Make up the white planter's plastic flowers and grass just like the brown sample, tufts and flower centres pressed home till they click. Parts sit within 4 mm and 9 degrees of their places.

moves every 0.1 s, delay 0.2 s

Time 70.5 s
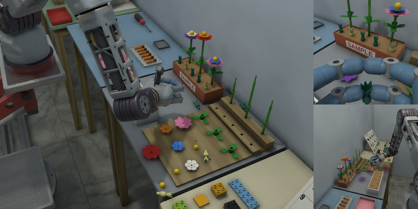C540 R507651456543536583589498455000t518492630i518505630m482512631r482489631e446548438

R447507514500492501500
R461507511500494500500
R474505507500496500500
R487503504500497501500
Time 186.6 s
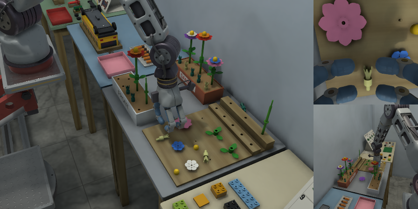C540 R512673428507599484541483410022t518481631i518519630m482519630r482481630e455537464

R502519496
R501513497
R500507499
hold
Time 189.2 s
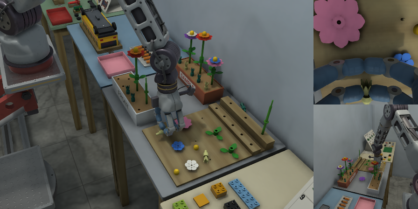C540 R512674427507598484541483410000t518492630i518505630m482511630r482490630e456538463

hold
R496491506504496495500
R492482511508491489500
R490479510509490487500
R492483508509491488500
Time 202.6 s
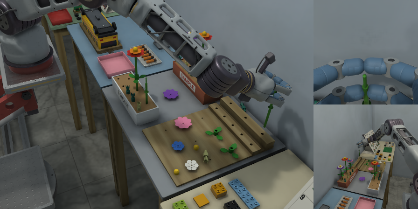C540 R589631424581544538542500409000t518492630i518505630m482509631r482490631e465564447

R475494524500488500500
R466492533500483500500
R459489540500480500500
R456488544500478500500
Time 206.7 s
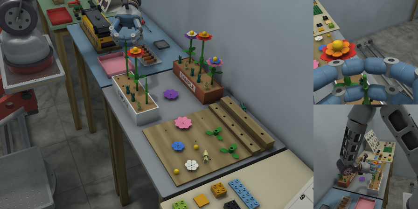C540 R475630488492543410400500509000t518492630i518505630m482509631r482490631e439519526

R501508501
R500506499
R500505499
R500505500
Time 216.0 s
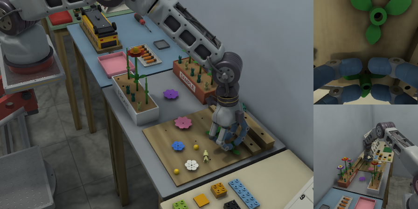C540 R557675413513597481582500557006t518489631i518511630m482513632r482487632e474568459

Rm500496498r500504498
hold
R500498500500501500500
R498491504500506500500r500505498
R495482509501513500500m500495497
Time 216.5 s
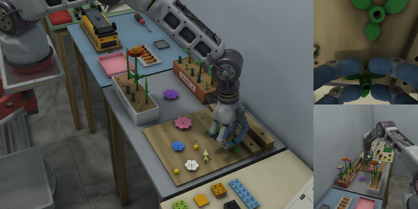C540 R557673413513597482582500557007t518488631i518511630m482513632r482487632e473567459

R492469515501523499500r500505497
R489458519500531499500
R486449524500537499500m500494497r500506497
R483448525500541499500m500494496r500506497
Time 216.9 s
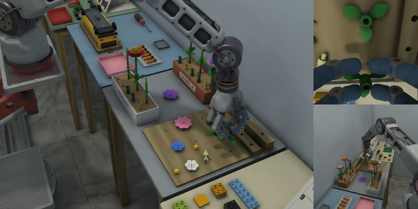C540 R554661418508597479596498529007t518488631i518511630m482513632r482487632e470557464

R478451527500544498500m500493496
R471458528499546499500r500506496
R464467530499547499500m500493496r500507496
R460476530499548499500m500493495
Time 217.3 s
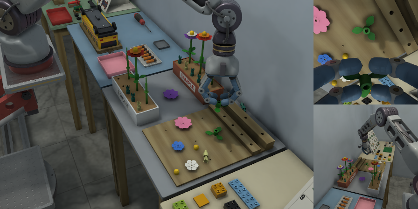C540 R544640429497597477594495467007t518488631i518511630m482513631r482487631e463542472

R457482529499548499500m500492495
R455486528498547500500
R452491525498547501500r500508495
R452496522498548501500m500491495
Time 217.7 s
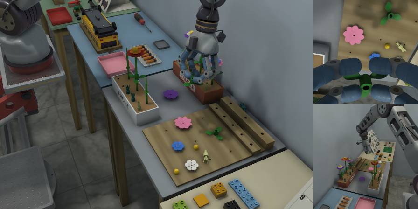C540 R526632442485597481552491415007t518488631i518511630m482513631r482487631e454530479

R451501519498548501500
R450504518498547501500r500509495
R453506516498543501500
R458507514498538501500m500490495
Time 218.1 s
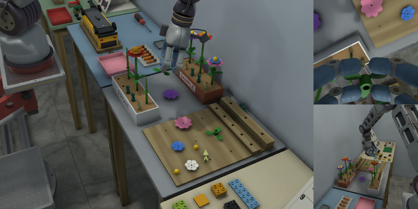C540 R508631450476597490494488401007t518488631i518511630m482513631r482487631e447523481

R469510511499529502500
R481510508500519501500r500510495
R491508504500510501500
Rm500489494
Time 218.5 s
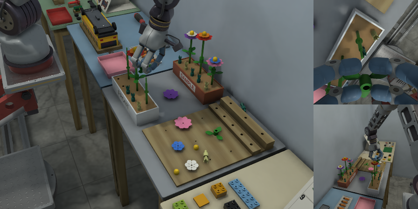C540 R492635456473596502445486417007t518488631i518511630m482513631r482487631e438517481

Rr500511494
hold
Rm500488494
R502501499
R506504496501500500500r500512494
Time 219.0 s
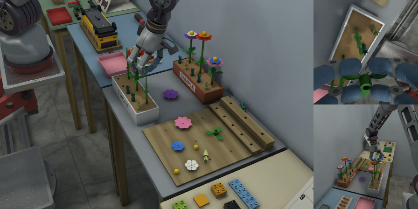C540 R491636457472596502443486419007t518488631i518511630m482513631r482487631e438517480

R511507493502500499500m500488493r500512493
R513509492
R512510493501500499500m500487493r500513493
R506509496
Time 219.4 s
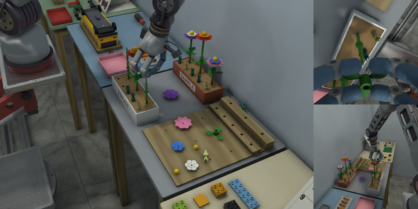C540 R494638455473596504443488419007t518488631i518511630m482513631r482487631e440519479

R500506499
R498507501m500487492r500514492
R500510500
R501512500m500486492
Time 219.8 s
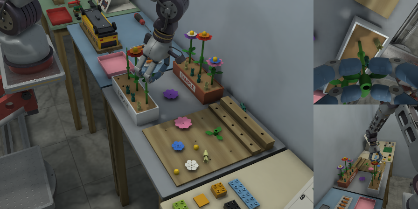C540 R496641453474596505443488419007t518488631i518511630m482513631r482487631e443522477

R500514500
R499517500r500515492
R500520500m500486491r500515491
R500520500
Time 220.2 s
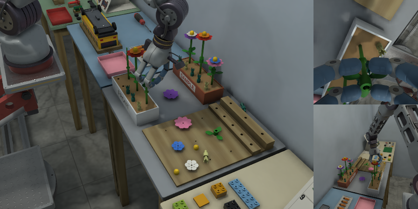C540 R496647453473596505443488419007t518488631i518511630m482513631r482487631e446524476

R500517500m500485491
R500510500r500516491
hold
Rm500485490r500516490
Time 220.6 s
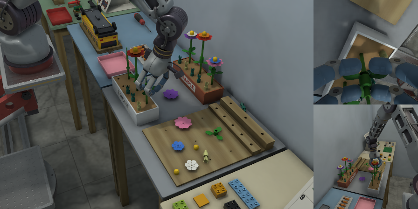C540 R496655453473596505443488419007t518488631i518511630m482513631r482487631e450527475

hold
Rt500498500i500503500m500486490r500514490
Rt500494500i500506500m500490491r500511491
Rt500492499i500508500m500494491r500507491
Rt500494500m500494492r500506492
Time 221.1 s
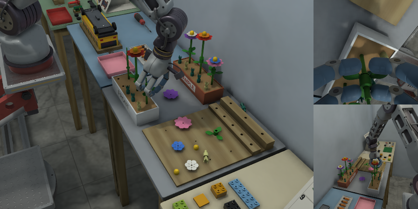C540 R496655453474596505443488419009t518487631i518512630m482513631r482487631e450527474

Rm500495494r500505493
Rm500496496r500504495
Rm500497498r500504497
Rm500498499r500503499
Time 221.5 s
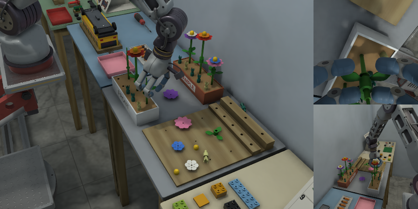C540 R496655453474596505443488419023t518480631i518519630m482514626r482486627e450527474

Rm500499500r500502500
Rm500500501r500501501
Rm500501502r500499502
Rm500501502r500498502
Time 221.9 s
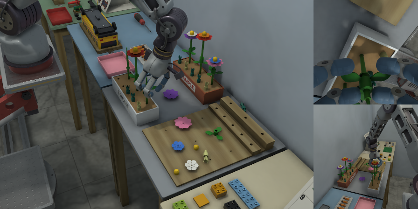C540 R496655453474596505443488419023t518480631i518520630m482514627r482486626e450527474

Rm500503503r500496503
Rm500504502r500495502
Rt500499500i500501500m500505502r500494502
Rt500498500i500502500m500505501r500495501
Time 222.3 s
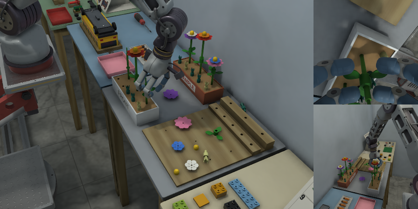C540 R496655453474596505443488419023t518480631i518520630m482516629r482485629e450527474

hold
hold
Ri500501500
hold
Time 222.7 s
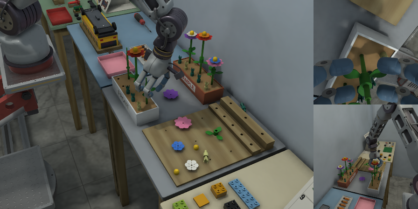C540 R496655453474596505443488419026t518479631i518521630m482521631r482479630e450527474

hold
hold
R505493497t500499500i500501500m500501500r500499500
R510487493t500496500i500504500m500504500r500496500
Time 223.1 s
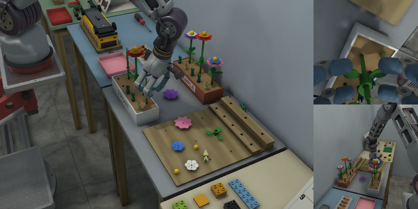C540 R496655453474596505443488419028t518478631i518522631m482522631r482478630e450527474

R517486488500498500500t500492500i500508500m500508500r500492500
R523491485500494499500t500491500i500509500m500509500r500491500
R526504486500481495500r500493500
R527515487501468491500
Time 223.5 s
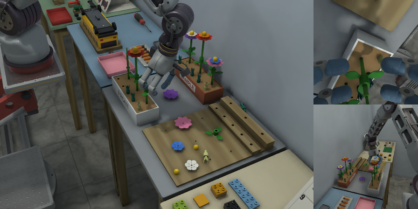C540 R501650450474596504445488418038t518473631i518527631m482527631r482473630e450528474

R528521488502458489500
R529522487503455488500
R528524488504457489500
R525525489505462490500
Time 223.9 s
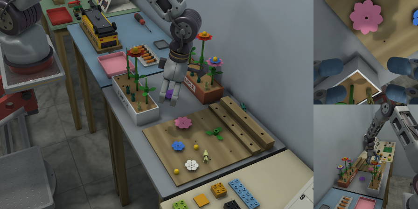C540 R515658443488599496497496400048t518468631i518532631m482532631r482468631e455533472

R519522492505471493500
R513516495504480495500
R506509498502490498500
R502503499
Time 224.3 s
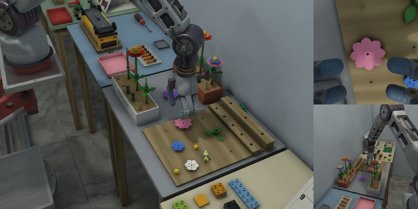C540 R523666440498600499537500407048t518468631i518532631m482532631r482468631e459539468

hold
hold
R499507500
R499515500
R499522500
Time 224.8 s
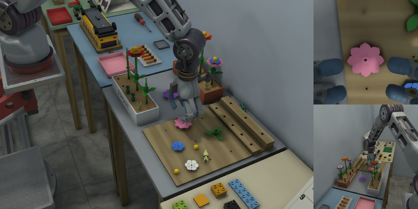C540 R524668439500600500542500409048t518468631i518532631m482532631r482468631e460541467

R500523500
R500520500
R500514500
R500508500
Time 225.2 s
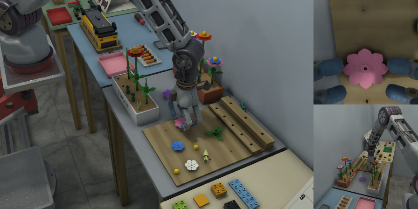C540 R524677439499600500542501409048t518468631i518532631m482532631r482468631e463545465

hold
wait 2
Rt500503500i500496500m500496500r500503500
Rt500504500i500495500m500495500r500505500
Ri500495500m500495500
